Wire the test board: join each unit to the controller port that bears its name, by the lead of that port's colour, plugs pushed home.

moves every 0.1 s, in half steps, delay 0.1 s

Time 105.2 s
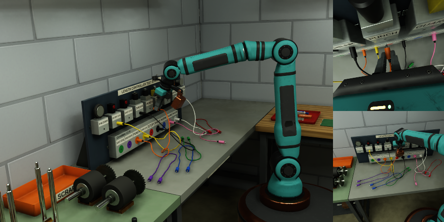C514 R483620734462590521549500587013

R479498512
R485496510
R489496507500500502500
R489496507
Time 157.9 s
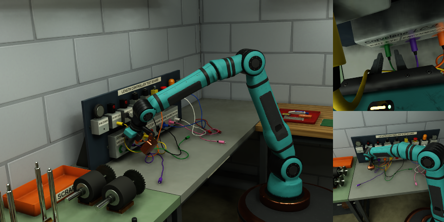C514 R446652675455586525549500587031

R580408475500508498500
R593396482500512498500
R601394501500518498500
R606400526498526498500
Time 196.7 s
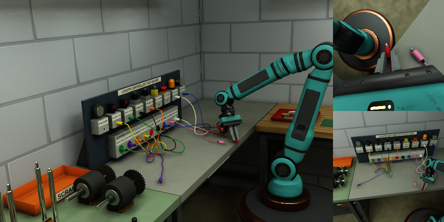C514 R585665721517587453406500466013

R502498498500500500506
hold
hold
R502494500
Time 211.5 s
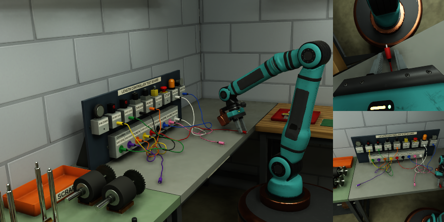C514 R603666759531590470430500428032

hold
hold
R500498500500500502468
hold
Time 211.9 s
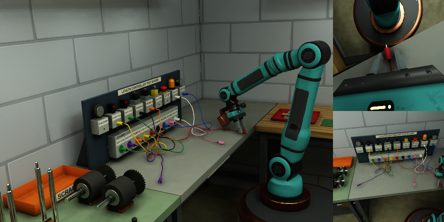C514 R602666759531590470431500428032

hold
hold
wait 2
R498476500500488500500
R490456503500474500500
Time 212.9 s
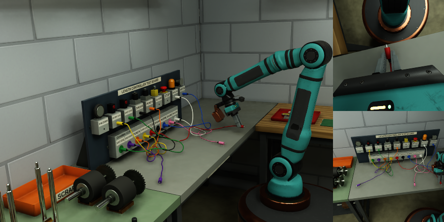C514 R597657761537591480455498411013

R420456519494404501500
R417456517494404501500
R415454516494404501500
R411452516494404499500
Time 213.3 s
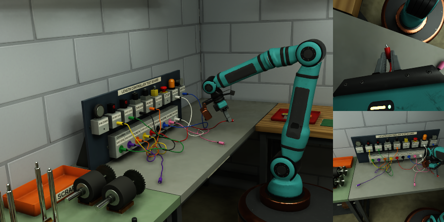C514 R581648765543590503519494402013

R409448514494404499500
R407444514494402497500
R403440513496402496500
R401436513498402496500
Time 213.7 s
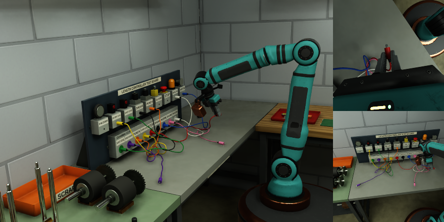C514 R564639767536590524571490430013

R397438512498404496500
R397438512498404496500
R397444512497402494500
R399448513499402494500
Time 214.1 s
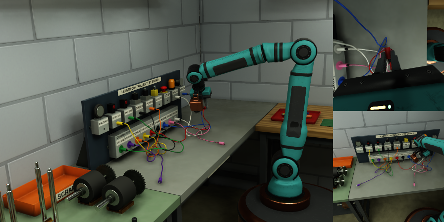C514 R548629769523590538596487474013

R403458511502402496500
R409466510502402496500
R412472508502402496500
R415478510504402496500
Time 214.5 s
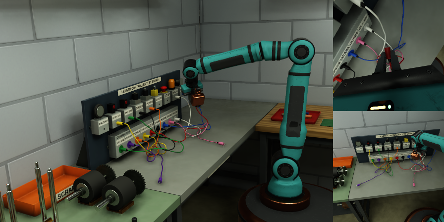C514 R531622772501589545593483532013

R415484510504406498500
R415490514504412498500
R421494517504430500500
R432498520504450500500
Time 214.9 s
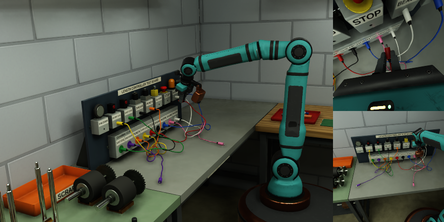C514 R516620774479589540562480576013

R452500517502474500500
R471500511500488500500
R487498506
hold
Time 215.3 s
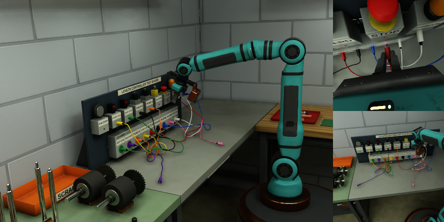C514 R507620777473589537548479585013

hold
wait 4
R492498505500500502500
R485498510
R481498512
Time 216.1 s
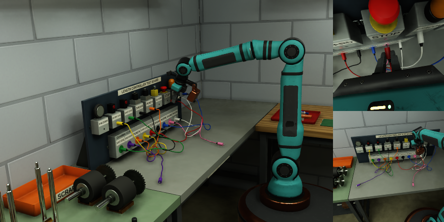C514 R507620777472589537548479585013

R485498510
R487496508
R487496508
R485498508
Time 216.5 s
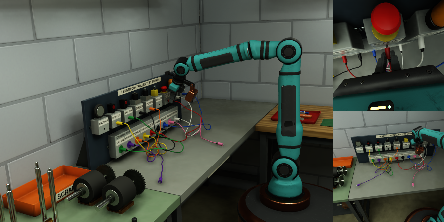C514 R503620779472589537548479585013

R485498508
R487498508502498504500
hold
R496498502
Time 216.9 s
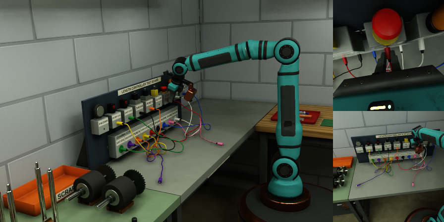C514 R502620780473589537548479585013

R502498500
R504498498
hold
hold
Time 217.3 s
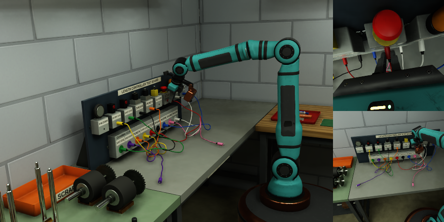C514 R502620780472588537548479585013

R502498498500500500518
hold
hold
hold
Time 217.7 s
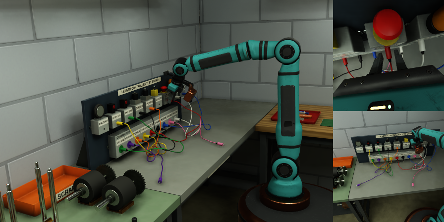C514 R502620779471588538548479585031

R506494499500502500500
R517482490500512500500
R530470479498526500500
R544466465498548502500
R553474456496566502500
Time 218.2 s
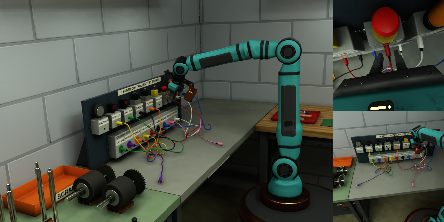C514 R504618778474588539553479582031

R559490453496582504500
R561504451496592504500
R563516451496596504500
R563524449496598504500
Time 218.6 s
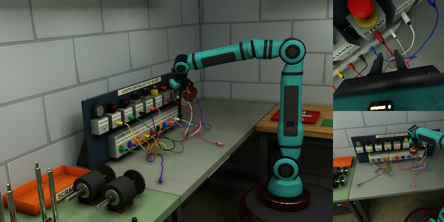C514 R515616769494589546588483545031

R566530444498598504500
R568534438499598506500
R571540432501596506500
R572548428501596506500
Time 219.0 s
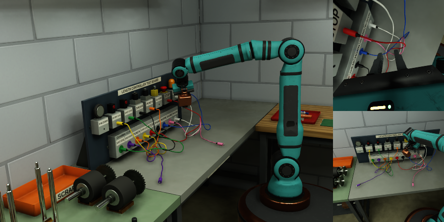C514 R524621761514589543599486496031

R574554425500596504500
R572558424500598504500
R570560424500598504500
R566560424502598504500
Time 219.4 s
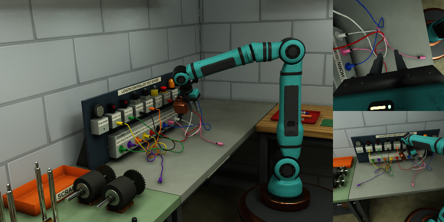C514 R536630748533590530581490442031

R562558427502598504500
R560556429504598504500
R557552433504598504500
R555548435506596501500
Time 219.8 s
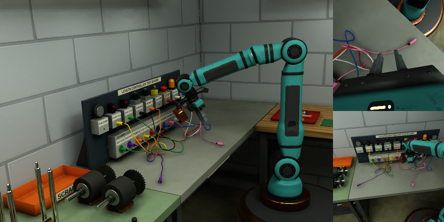C514 R547640735542590509535493407031

R553542436506596501500
R551538438504596500500
R548536442504594500500
R544536447504588500500
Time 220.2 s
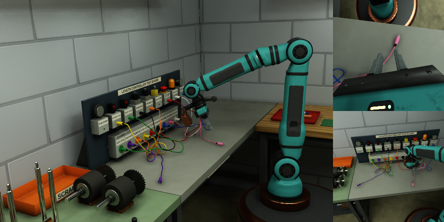C514 R556649723541590488477497403031

R535538456504572498500
R528538467502554498500
R516534482502534498500
R507524491
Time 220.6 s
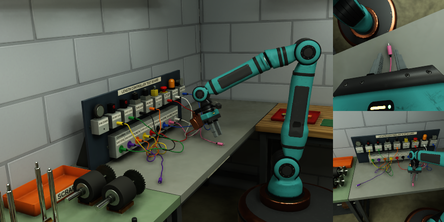C514 R562656715533590473436500423031

R504512498
R502504500500500502500
R502498500
hold
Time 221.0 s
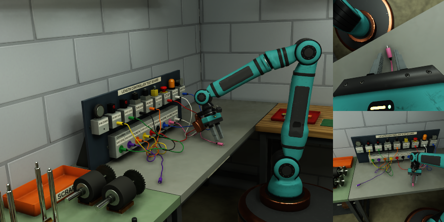C514 R563659714531590471431501428031

hold
hold
hold
R502504500500494500500
R502512500500490500500
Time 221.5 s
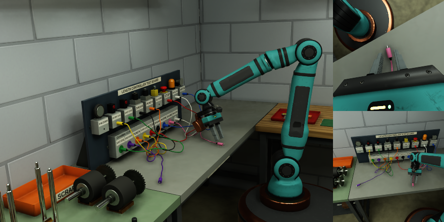C514 R563659714531591471431500428031

R502522500500490500500
R502528500
R502530500
R502526500
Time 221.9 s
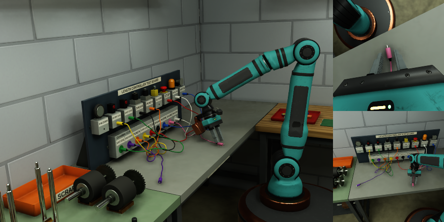C514 R563663714532591472434500425031

R500516500
hold
hold
hold
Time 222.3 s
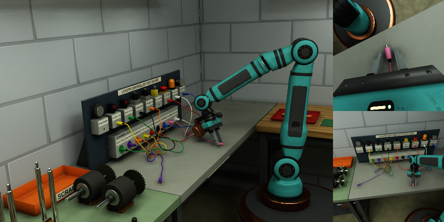C514 R563666714532591472434500425031

R502498500500500500468
hold
hold
hold
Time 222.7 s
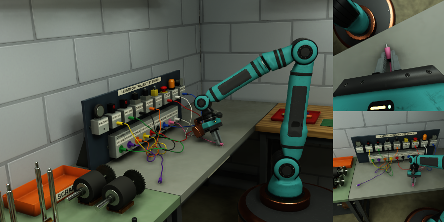C514 R563666714532590472434500425013

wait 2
R502476500500498500500
R500454502500494500500
R491438509500470500500
R480442520500444500500
R467446532500420500500
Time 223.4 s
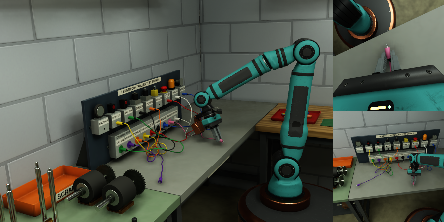C514 R563660715533591474438500421013

R458448539500410500500
R450444542500404500500
R447442544500402498500
R441438545500402498500
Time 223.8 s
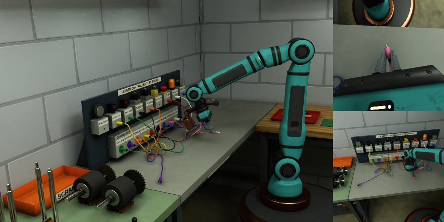C514 R556651721542591493485500401013

R437434547500402500500
R431430548500402500500
R425426553502402500500
R419428553502402500500
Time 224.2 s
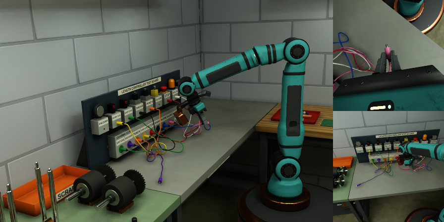C514 R543638730537591521550499413013

R417432552502402500500
R419442549500400502500
R424450545500400502500
R430460540500400502500
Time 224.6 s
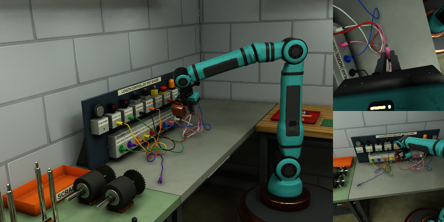C514 R530628738522590537586499450013

R434470536502402502500
R437476531502402502500
R439480529500402502500
R441482527500400502500
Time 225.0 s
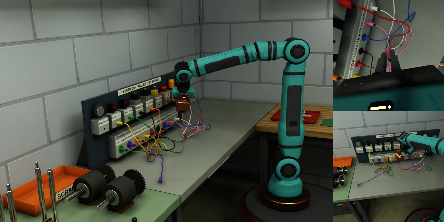C514 R518623745497590543600500507013

R441486527500402502500
R439490527500404502500
R437492527500410502500
R439494527500426502500
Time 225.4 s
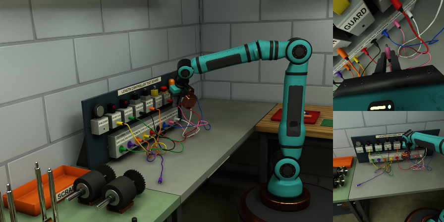C514 R507620750474590534579500562013

R444498524502446502500
R460498519502468500500
R475500513
R489498507
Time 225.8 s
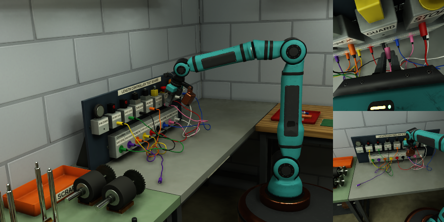C514 R496620755463590522550500587013

hold
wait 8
R504496500
hold
hold
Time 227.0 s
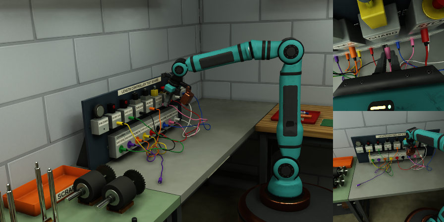C514 R495620755463590522549499587013

R493498507
R483498512500500502500
R479498512
R483498510
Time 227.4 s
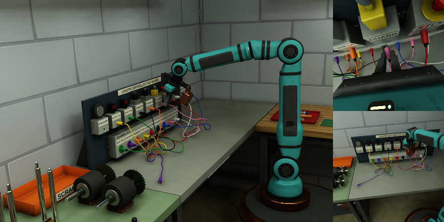C514 R493620756462590522549500587013

R489496507
R489496507
R487496510
R485498510
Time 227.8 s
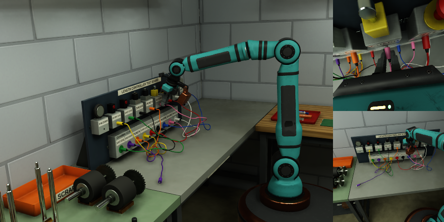C514 R491620757463590521549500587013

hold
R491498507
R500498502
R504498500
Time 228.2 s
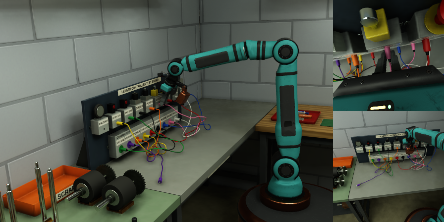C514 R490620758463590521549500587013

R506498499
hold
hold
R504496500500500500518
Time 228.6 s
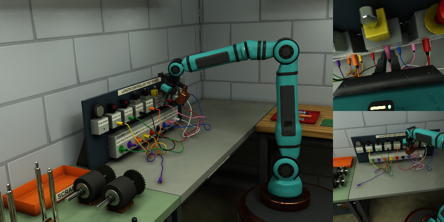C514 R490620758462590522549500587013

hold
hold
hold
R509490495500506500500
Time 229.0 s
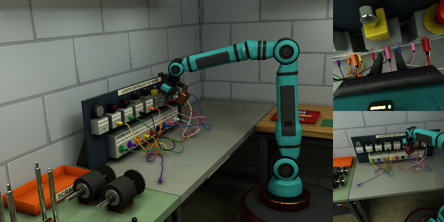C514 R490620758462590522549500587031

R522478483500518500500
R534470464500538500500
R542472443500560500500
R542484427500578500500
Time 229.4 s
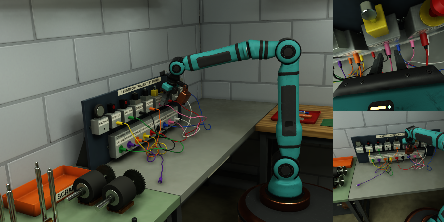C514 R493618756464590525557500582031

R539500415500588500500
R536510405498594500500
R533518400498598500500
R529522396498598500500
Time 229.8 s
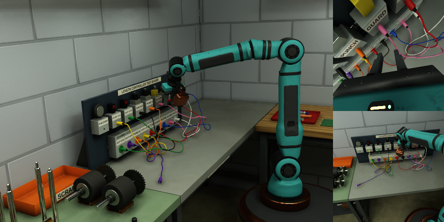C514 R499617742480590539589500545031

R528526392500598498500
R526526388500598498500
R523526383498598498500
R519526379498600500500
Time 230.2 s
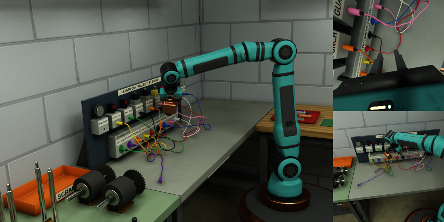C514 R504621723505590544599500488031

R516526377498598500500
R514526374498598500500
R512526370498598500500
R509526368498600500500
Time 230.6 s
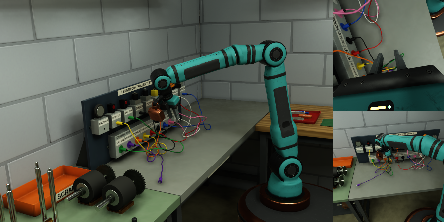C514 R506626699530590531570501429031

R505528367498600500500
R501530367496600498500
R497532365496598500500
R493532366496598500500
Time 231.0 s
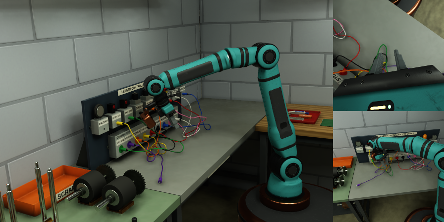C514 R507631679541590512526502403031

R489534366498600500500
R485536369498600500500
R480538371498600500500
R474536376496600502500
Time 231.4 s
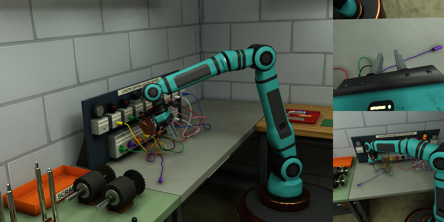C514 R505637656541590488467502406031

R469536381496600502500
R463538385496600502500
R455540388498600502500
R452542395498598502500
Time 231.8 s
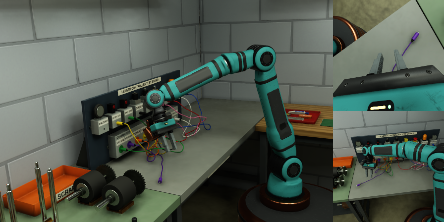C514 R499644635526591467420501440031

R449546403498594502500
R453548419498582502500
R461548438498564502500
R471542461498544502500
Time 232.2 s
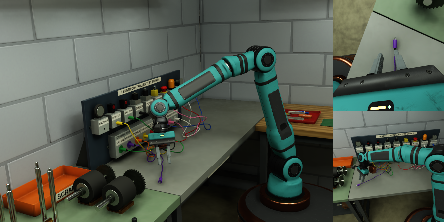C514 R491652618505591459400501492031

R484530480498524502500
R493516493
hold
hold
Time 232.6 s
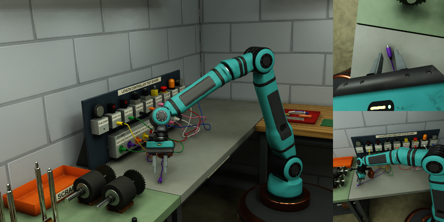C514 R487659613496591458401501511031

hold
R502498500
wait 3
R502516500500498500500
R502532500500496500500
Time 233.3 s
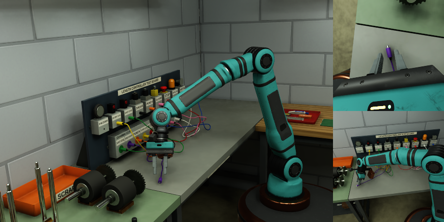C514 R487659613496591458401500511031

R502540500
R502530500
R502514500500498502500
hold
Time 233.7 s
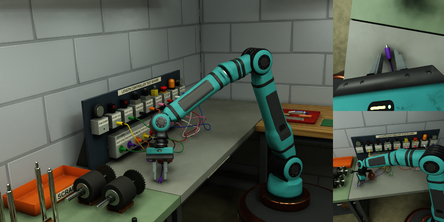C514 R487665612497591458400501510031

R502500500
hold
R502498500500500500468
hold
hold
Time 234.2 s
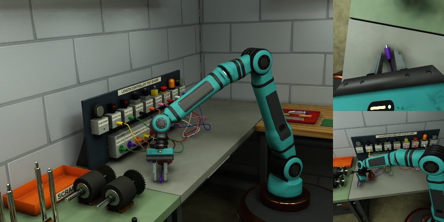C514 R487666612496591458400500509021

hold
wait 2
R502472502
R502446502500496500500
R501412506500480500500
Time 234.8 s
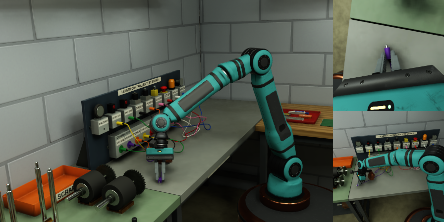C514 R487664612497591458400500509013

R499396508500460500500
R493404513498434500500
R492422517498414500500
R488444519498402498500
